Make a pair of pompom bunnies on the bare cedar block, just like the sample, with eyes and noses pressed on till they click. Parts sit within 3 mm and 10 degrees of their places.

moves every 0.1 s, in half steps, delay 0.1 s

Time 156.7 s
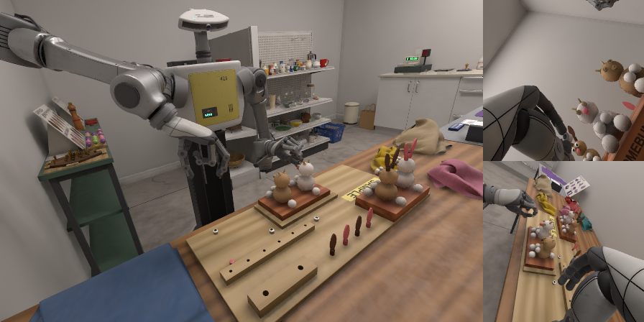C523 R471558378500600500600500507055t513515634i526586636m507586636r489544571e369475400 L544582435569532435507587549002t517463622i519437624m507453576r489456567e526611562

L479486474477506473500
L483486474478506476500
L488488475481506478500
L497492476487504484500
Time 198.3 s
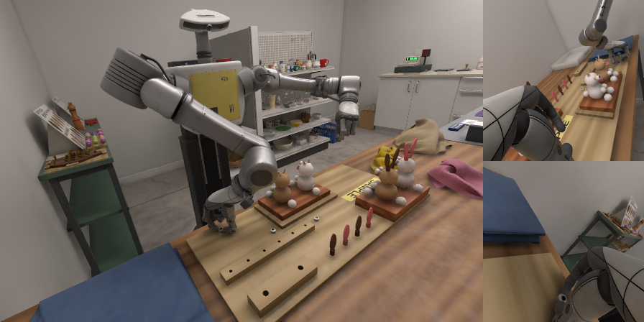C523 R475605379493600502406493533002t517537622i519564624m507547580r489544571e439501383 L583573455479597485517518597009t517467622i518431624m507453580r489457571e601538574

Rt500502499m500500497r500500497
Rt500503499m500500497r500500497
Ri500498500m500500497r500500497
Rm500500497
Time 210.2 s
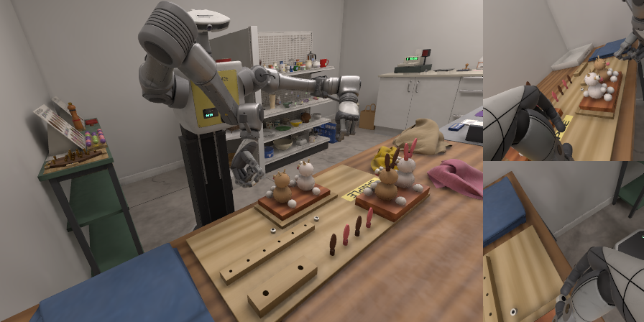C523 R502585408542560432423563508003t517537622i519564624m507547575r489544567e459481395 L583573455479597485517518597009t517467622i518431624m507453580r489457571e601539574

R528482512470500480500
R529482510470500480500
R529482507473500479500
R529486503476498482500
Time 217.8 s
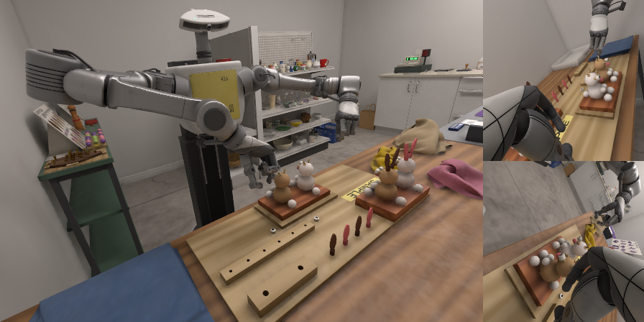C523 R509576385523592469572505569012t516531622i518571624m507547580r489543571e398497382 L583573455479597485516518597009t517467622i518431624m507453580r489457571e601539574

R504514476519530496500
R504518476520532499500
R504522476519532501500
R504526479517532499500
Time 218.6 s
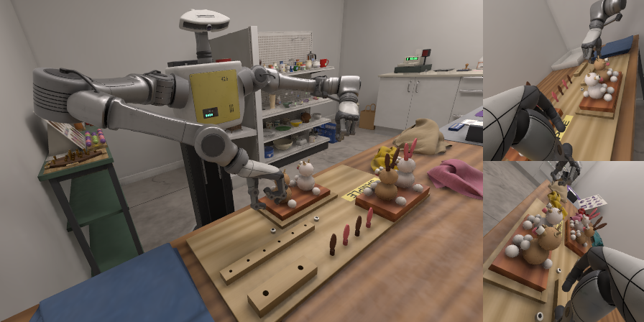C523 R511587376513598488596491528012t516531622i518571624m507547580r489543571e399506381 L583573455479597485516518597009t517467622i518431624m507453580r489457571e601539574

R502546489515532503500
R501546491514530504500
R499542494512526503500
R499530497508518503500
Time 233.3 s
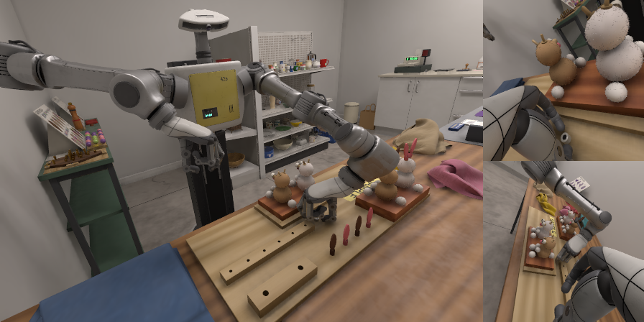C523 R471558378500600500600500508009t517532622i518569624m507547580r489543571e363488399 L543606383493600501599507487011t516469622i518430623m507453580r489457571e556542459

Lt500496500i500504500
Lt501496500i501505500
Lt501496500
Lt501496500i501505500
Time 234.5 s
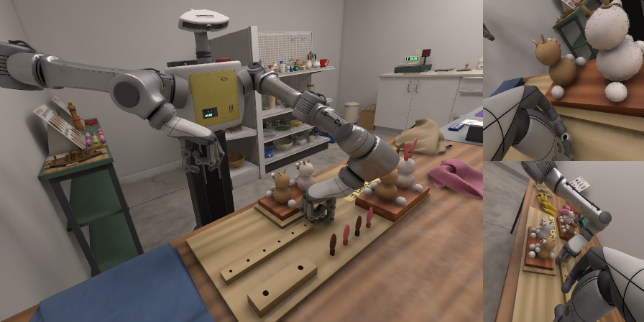C523 R471558378500600500600500508009t517532622i518569624m507547580r489543571e363488399 L543606383493600501599507487002t517463622i519437623m507453575r489456567e556542459

hold
L498498506
L498494506
L500486507t500498499m500500501
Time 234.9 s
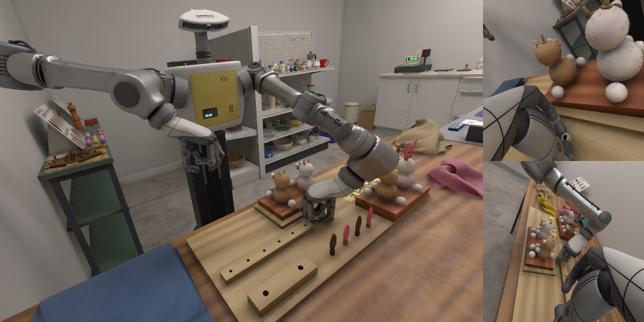C523 R471558378500600500600500508009t517532622i518569624m507547580r489543571e363488399 L543606383493600501599507487003t517463622i519437624m507452573r489456565e556542459

L500476507497502501500t500498499r500500501
L497458508493506496500t500498499
L495438511491510492500m500500501
L489416517486514488500t500499500r500500501
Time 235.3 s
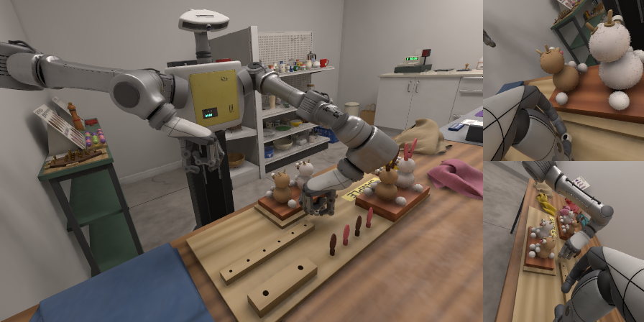C523 R471558378500600500600500508009t517532622i518569624m507547580r489543571e363488399 L543599384496600499599504484003t517463622i519437624m507452574r489456566e561542462

L486404522483518486500m500500501e548470522
L483408525482522483500
L478416529481524482500t500498499m500500501
L473430533482524481500t500498499
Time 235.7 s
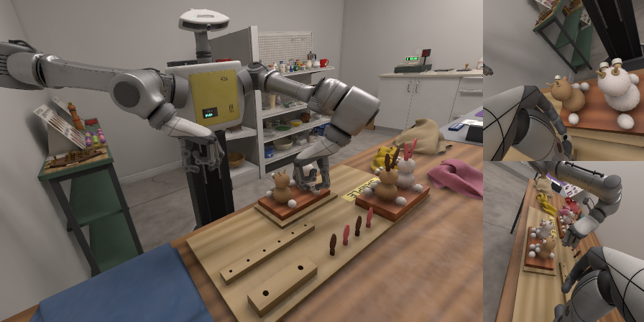C523 R471558378500600500600500508009t517532622i518569624m507547580r489543571e363488399 L540580387507599485595489470003t517464622i519437624m507453574r489456567e572537468

L473442537483522479500t500498499
L469454539484522477500
L469464539484522477500
L468476541485522476500
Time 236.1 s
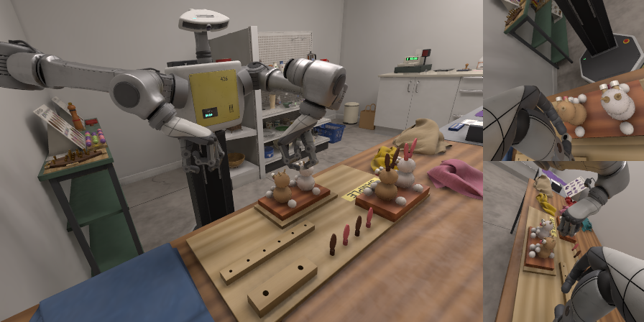C523 R471558378500600500600500508009t517532622i518569624m507547580r489543571e363488399 L533568395521592468584466457002t517463622i519437624m507453575r489456567e579532472

L467484543486522474500
L468490541486522474500
L470494538488520475500
L469498535489518473500
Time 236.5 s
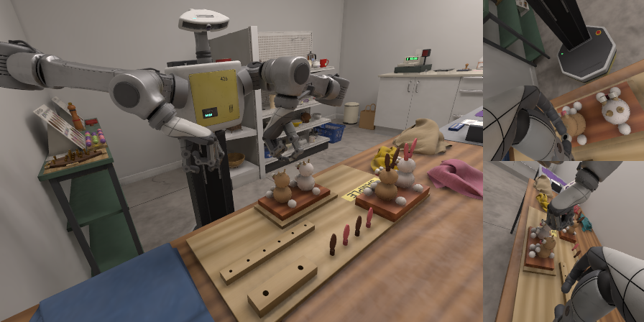C523 R471558378500600500600500508009t517532622i518569624m507547580r489543571e363488399 L528565402531584456570448450002t517463622i519437624m507453575r489456567e580530473

L472500532488518471500e492480487
L474504528488518471500e493464486
L477506528488516471500e491454484
L481510525491516470500e487468484
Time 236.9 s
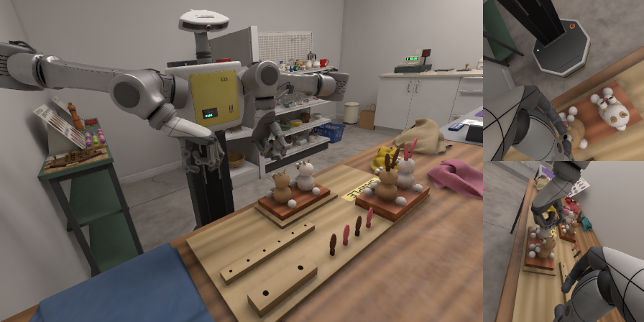C523 R471558378500600500600500508009t517532622i518569624m507547580r489543571e363489399 L522566407541572444549431448002t517463622i519437624m507453575r489456567e579525471

L481514521491516470500e480470479
L483520518490514469500t499499500e475464476
L484522516491512467500e470470473
L487524513492512468500e463470468
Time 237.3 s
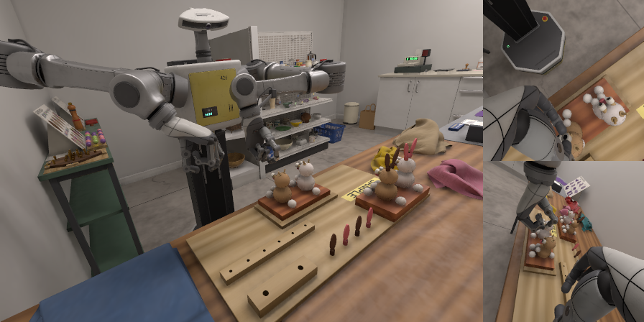C523 R471558378500600500600500508009t517532622i518569624m507547580r489543571e364488399 L519569410550556434525418449003t517463622i519437624m507453575r489456567e575517467

L489528512493512467500e457464467
L491526511492510466500e451462465
L492528509492508466500e441466463
L496526507494508469500e440470467
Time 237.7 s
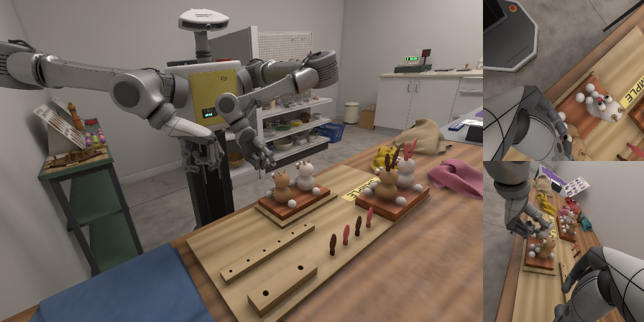C523 R471558378500600500600500508009t517532622i518569624m507547580r489543571e364489399 L516575412557536426496411454003t517464622i519437624m507453575r489456567e562509458

L499520502495506472500e442468471
L505516496496504481500e460482480
L511510491498502489500
L511506491
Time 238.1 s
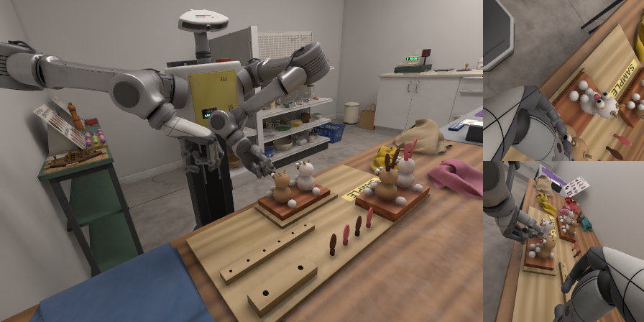C523 R471558378500600500600500508009t517532622i518569624m507547580r489543571e364489399 L517578411559525423481412457003t517464622i519437624m507453575r489456567e554504454

L509504494t499498500
Lt499498500
Lt499498499
hold
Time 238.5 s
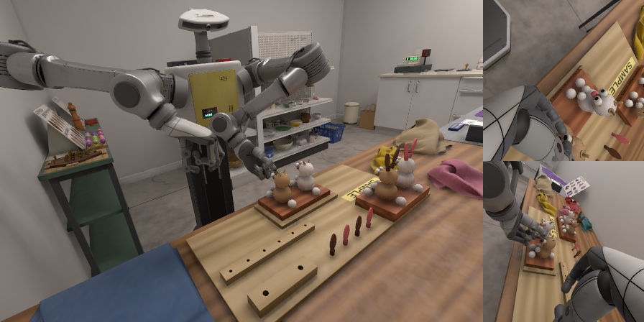C523 R471558378500600500600500508009t517532622i518569624m507547580r489543571e364488399 L518579409559524423481412457003t517464623i519437624m507453575r489456567e554505454

hold
hold
hold
L502498501
hold
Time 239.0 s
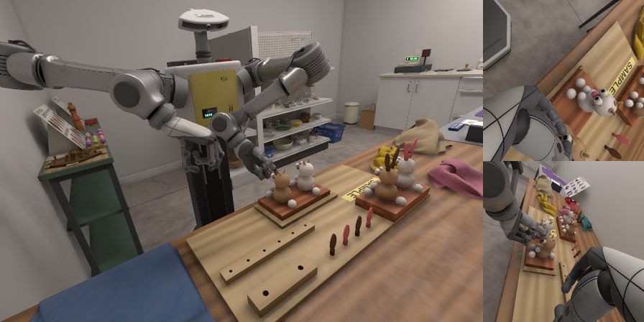C523 R471558378500600500600500508009t517532622i518569624m507547580r489543571e364488399 L518579409559525423481412457003t517464622i519437624m507453575r489456567e554505454

hold
hold
L500500500
L500500500498500499500
hold
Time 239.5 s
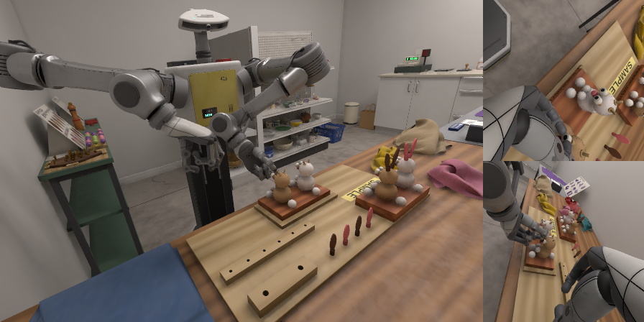C523 R471558378500600500600500508009t517532622i518569624m507547580r489543571e364488399 L518579409559524423480412457003t517464622i519437624m507453575r489456567e554505454

L502500501
hold
L503500499
L504500498
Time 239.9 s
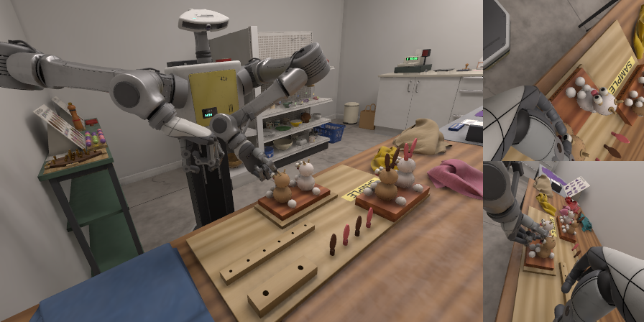C523 R471558378500600500600500508009t517532622i518569624m507547580r489543571e364488399 L519579409559524423480412458003t517464622i519437624m507453575r489456567e554505454

L505500496498498499500
L504500498
L501500498500500500500
hold
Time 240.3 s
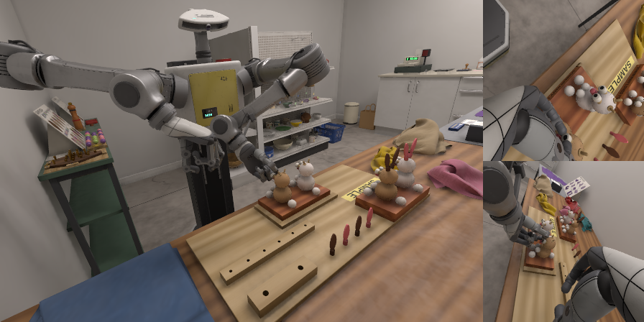C523 R471558378500600500600500508009t517532622i518569624m507547580r489543571e364488399 L519580407560523423480412458003t517464622i519437624m507453575r489456567e554505454

L501498503
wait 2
Rt500499501i499502501m500500501
Rt498493507i499512508m499501510
Rt495478512i500526512m498515537
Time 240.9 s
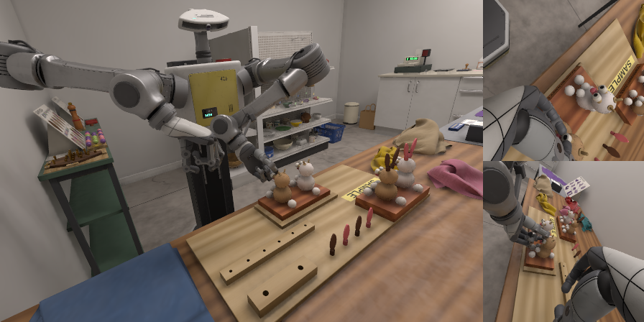C523 R471558378500600500600500508011t516532623i518570625m507547581r489543571e364488399 L519580407560523423480412458003t517464622i519437624m507453575r489456567e554505454

Rt493465509i503534508m499538549
Rt495468503i507525502m499560539
Rm501544516
Rt499492498i505507499m502527502
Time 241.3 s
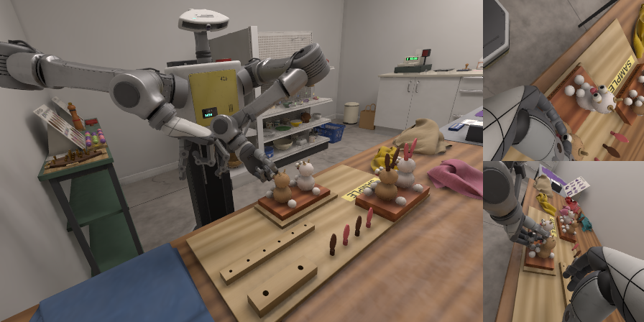C523 R471558378500600500600500508091t509495634i523607636m505596635r489543571e364488399 L519580407560523423480412458003t517464622i519437624m507453575r489456567e554505454

Rm502511499
Rm501506500
Rt500499500
Lt499499500i500501500
Lt500499500i500501500
Lt500501500i500499500
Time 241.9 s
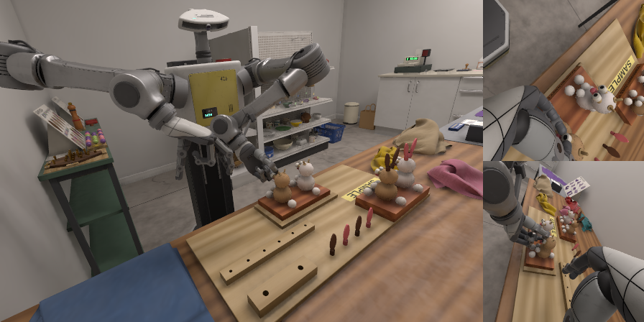C523 R471558378500600500600500508104t509490633i526612635m507613635r489543571e364488399 L519580407560523423480412458003t517464622i519436624m507453575r489456567e554505454

hold
Lt500502500i500499500
Li500498500
Lt499503500i499497500
Li499496500m500500502r500501502
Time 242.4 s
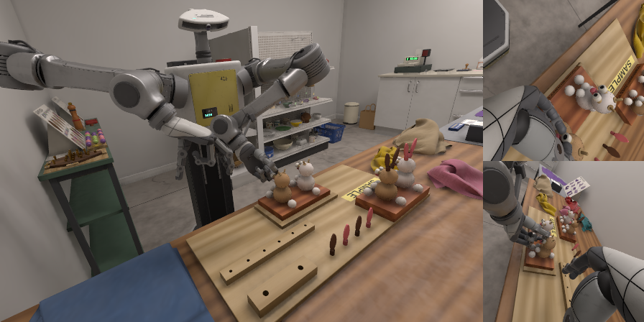C523 R471558378500600500600500508104t509490633i526612635m507613635r489543571e364488399 L519580407560523423480412458007t517466622i518434624m507453575r489456567e554505454

Lt500501500r500501503
Lm500501503r500501503
Li500500499m500500502r500500502
Lm500500502r500500502
Lm500500502
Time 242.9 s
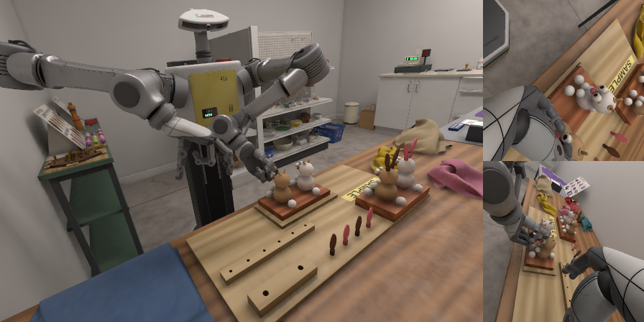C523 R471558378500600500600500508104t509490633i526612635m507613635r489543571e364488399 L519580407560523423480412458009t517467622i518431623m507453580r489457571e554505454

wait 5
L499498504
L496496509
L491494518
L484494523e484492494
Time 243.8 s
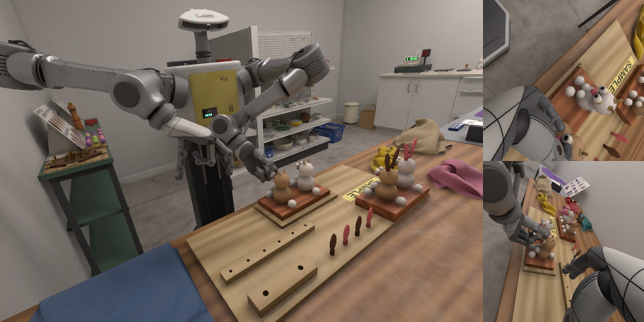C523 R471558378500600500600500508104t509490633i526612635m507613635r489543571e364488399 L518579409560523423480412458009t517467622i518431623m507453580r489457571e553505453

R506500506500504500500t501504501i500497501m500496500 L486494529499500502500e486482496
R516502508502508501500t501507501i500493501m500493500 L490492529500498507500
R535504516502514504500t501509500i500490500m500490500 L503492528499496516500
R555508525502520504500t502509500i500490499m500490500 L518494527498494525500
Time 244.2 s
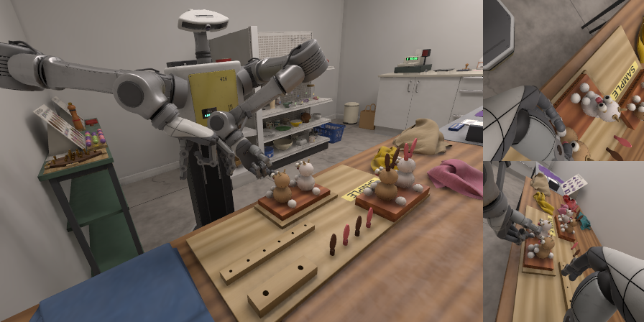C523 R473559379500600501600500503095t510496634i526606636m507607635r489543571e365489398 L516578414559525424484411458009t517467622i518431623m507453580r489457571e552502453

R568512531502526504500t502510500i500491499m500490500 L530492523496490531500
R573514535505530503500t501505500i500496500m500495500 L534492521497490534500
R574514533505532503500t501504500i500495500m500495500 L535494523497488534500
R574516533504532505500t500501500i500499500m500499500e583518462 L536492522497488534500
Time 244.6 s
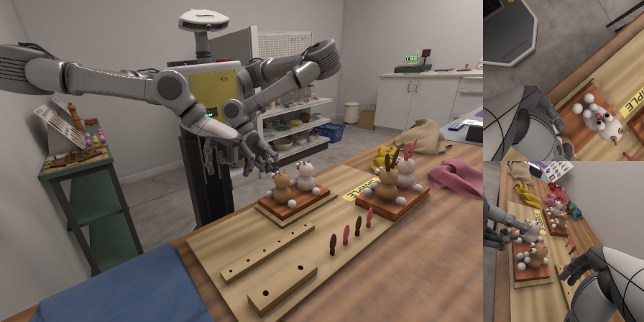C523 R487562385496600505599504484075t511506634i526596635m507597635r489543571e375491391 L522578418557537427507409460009t517467622i518431623m507453580r489457571e566502461

R574516533503532507500t500502500i500498500m500499500r500500499 L536492522498486535500
R576514534503530507500t500501500i500498500m500499500r500500501 L536494522498486535500
R576514534504530505500i500499500r500500501 L536494522497486534500
R574514533503532507500t500503500i500498500m500498500r500500499 L536494522498484532500
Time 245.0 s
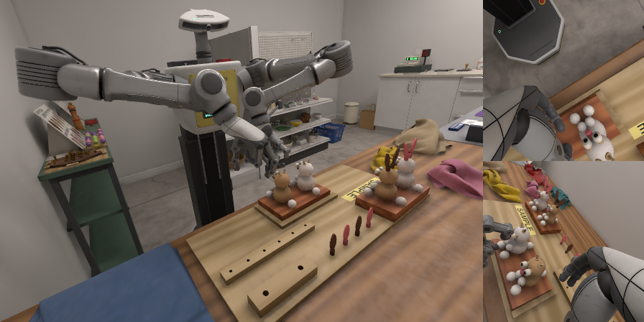C523 R503565392493599510592510462071t512507634i526593635m507595635r489543571e394495384 L529577423553550432535414463009t517467622i518431623m507453580r489457571e583504475

R571514533501530506500t500501500i500499500r499500500 L534494521498482532500
R570512532501528506500t500502500i500498500r499500500e599510492 L536494522500482532500
R557510526501524506500i499500500m500499500r500500501 L536494522500482532500
R542506521499518504500i500501500m500499500 L536492522500480532500
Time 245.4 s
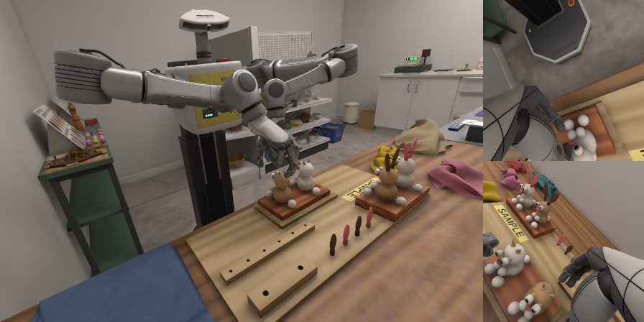C523 R519569399490599514579516441067t512509634i526592635m507593635r489543571e419498380 L538576428548564439561427471009t517467622i518431623m507453580r489457571e597506495

R523502513501510503500i500501500 L534494521499478531500
R507500507 L533494519500478529500
L533494519503478528500
L534494518503478528500
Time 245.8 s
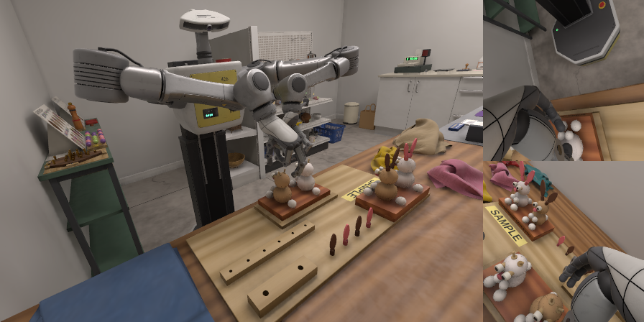C523 R523569400489598515576518438067t512510634i526592635m507593635r489543571e424499381 L545576432542574447580443483009t517467622i518431623m507453580r489457571e604506511

L535494519503476528500
L535496519504474527500
L535494519502474526500
L534494521502474526500
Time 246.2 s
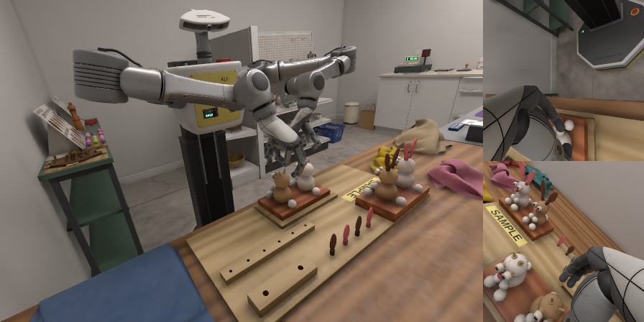C523 R523569400489598515576518438067t512510634i526592635m507593635r489543571e424499381 L552575436536582455591458496009t517467622i518431623m507453580r489457571e607506522

L533494519505474525500
L533496519506472523500
L534496518506472523500
L534496521507472522500
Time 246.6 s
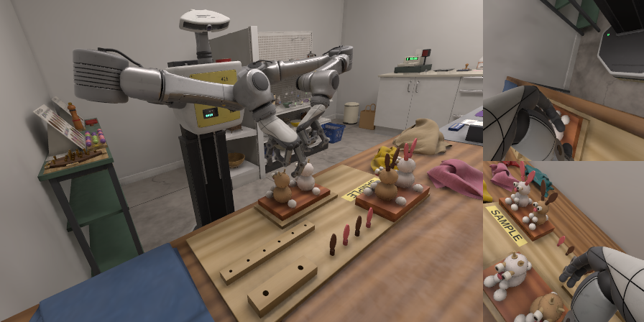C523 R523569400489598515576518438067t512510634i526592635m507593635r489543571e424499381 L559575441528589465596475514009t517467622i518431623m507453580r489457571e608505534

L535494519507472522500
R497498501 L534494518508470520500
L533496519510470521500
L533496519509470518500e497486529
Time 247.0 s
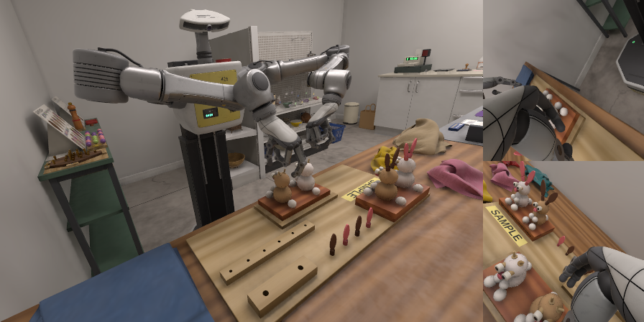C523 R523569400489598515576518438067t512510634i526592635m507593635r489543571e424499381 L567574445520595475593489534009t517467622i518431623m507453580r489457571e609504543

L533496519510470517500e498490525
L534494518510470517500e497492522
L534496518512468518500
L534496518513468516500
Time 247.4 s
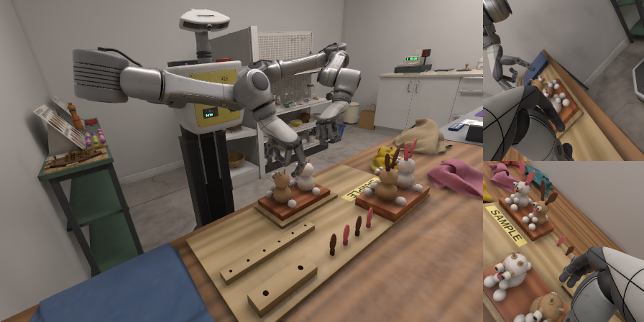C523 R523569400489598515576518438067t512510634i526592635m507593635r489543571e424499381 L574574449511598486584498554009t517467622i518431623m507453580r489457571e608501550

L533496519513470513500
L531496518512470511500
L526496515511476509500
L518496509507482507500
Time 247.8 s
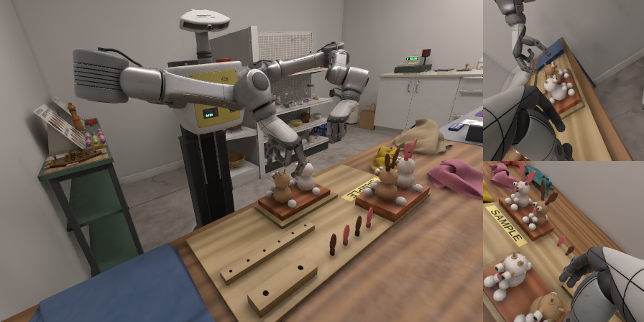C523 R523569400489598515576518438067t512510634i526592635m507593635r489543571e424499381 L582573454502600498569501573009t517467622i518431623m507453580r489457571e607500556

L508498506505490503500
hold
hold
hold
L497496501500500500500
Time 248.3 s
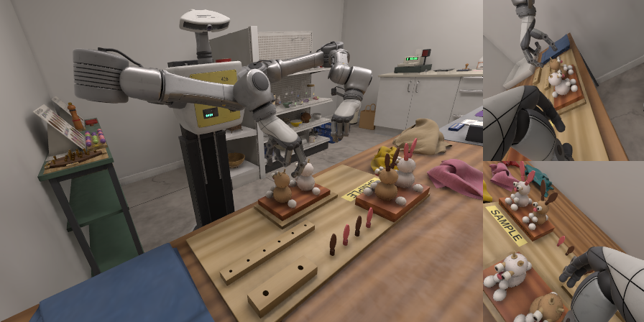C523 R523569400489598515576518438067t512510634i526592635m507593635r489543571e424499381 L583573455500600500565500576009t517467622i518431623m507453580r489457571e607499556

hold
R496504502 L497498501
R496512502
R495522504
R494530506
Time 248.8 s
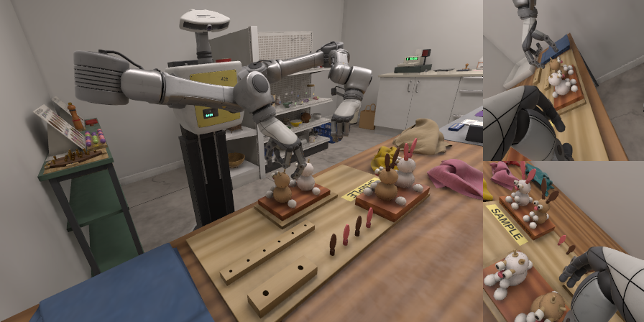C523 R522571401489598515576518438067t512510634i526592635m507593635r489543571e424500380 L583573455500600500565500576009t517467622i518431623m507453580r489457571e607499556

R493530507
R494526506t500501500i500498500m500498500
R495518504499500497500t501505500i500495500m500495500
R496510502i500495500m500495500
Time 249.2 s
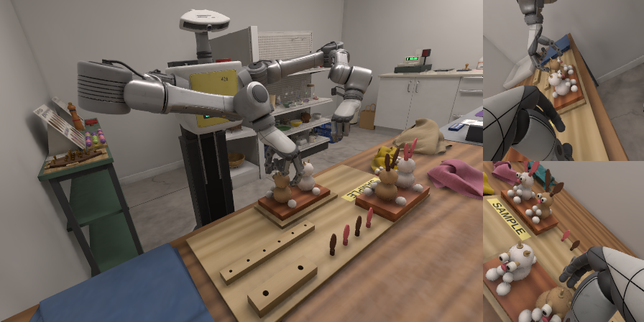C523 R522578402489598515576517438065t512510634i525591635m507591635r489543571e424505380 L583573455500600500565500576009t517467622i518431623m507453580r489457571e607499556

Rt501504500i500495500m500495500
Rt501504500i500495500m500495500
Rt500499500i500495500m500495500
Ri500495500m500499500
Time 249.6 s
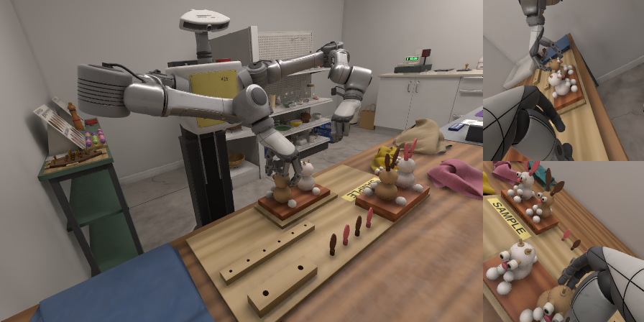C523 R522578402490598515577517438054t513514634i525584635m507585636r489543571e424506380 L583573455500600500565500576009t517467622i518431623m507453580r489457571e607499556

Ri500495500
Ri500495500
Rt500504500i500499500m500498499
Rt501515498i499496499m500493498r500500498
